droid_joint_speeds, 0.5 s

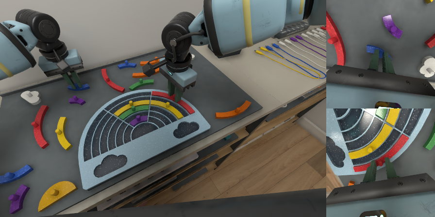R joints 144 13 -127 90 -62 63 119, 533 -74 48, 0 0 -100, 85 52 1, 24. L joints 112 36 -81 69 83 -92 -128, 630 281 34, 0 0 -100, -33 94 0, 11. Torso joints 387. Base. Head -5 53. Camera 196 -6 422, 60 -5 -79, -9 -100 0

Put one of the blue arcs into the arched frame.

[0.06, 0.02, 0.06, -0.05, 0.06, 0.11, -0.08, 0.78, 0.13, 0.00, 0.00, 0.09, 0.08, -0.12, 0.30, 1.00, 0.000, 0.000, 0.000, 0.000, 0.00, 0.00]
